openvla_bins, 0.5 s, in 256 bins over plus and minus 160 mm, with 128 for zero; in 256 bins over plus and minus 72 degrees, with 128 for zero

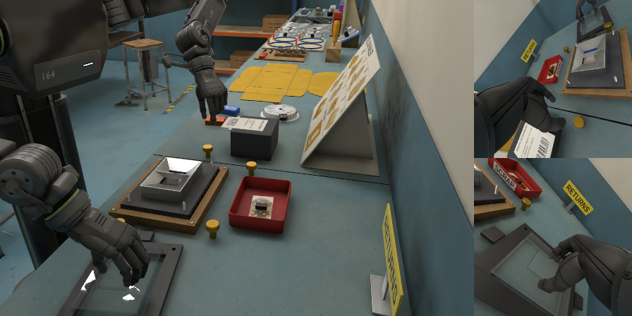R -182 174 588, 1 88 47, 100 4 -9, 43, tips 13 9 105, 18 63 106, 3 66 105, -11 63 102, -24 63 92. L -72 -101 942, 1 88 47, -50 -41 77, 22, tips 13 -16 105, 13 -63 105, 5 -37 62, -8 -34 56, -18 -33 50. Base. Camera 473, -1 -88 -47

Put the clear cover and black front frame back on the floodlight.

128 120 124 128 128 128 75 129 150 122 127 118 125 128 120 126 128 127 127 128 127 128 128 128 128 128 128 128 68 128 128 128 128 128 128 128 128 128 128 128 128 128 128 128 128 128 128
